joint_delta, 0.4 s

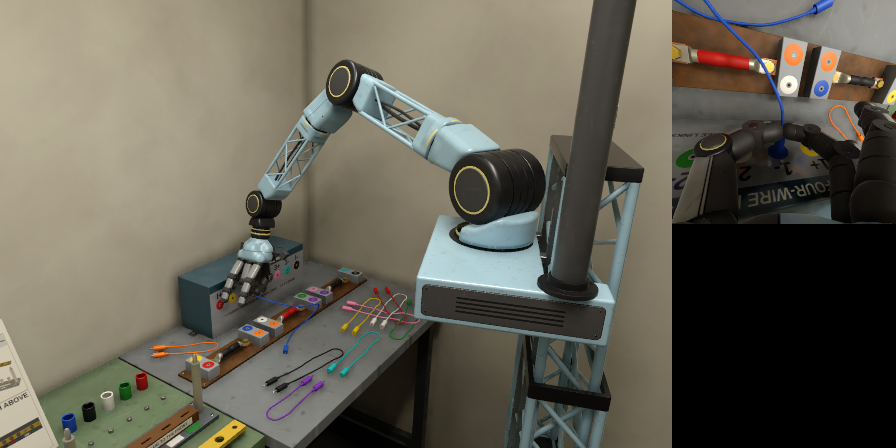R joints 42 68 19 82 -7 37 -106, 724 -305 104, 4 25 -97, 20 95 25, 0, tips 0 -13 160, 30 99 174, 0 7 162, -30 99 174. Torso joints 736. Base. Camera 78 1042 832, 26 -91 -32, -96 -28 1

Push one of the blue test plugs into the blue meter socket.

R503492502513499486499500t500519485i500502499m500471476r500501499 B500500500
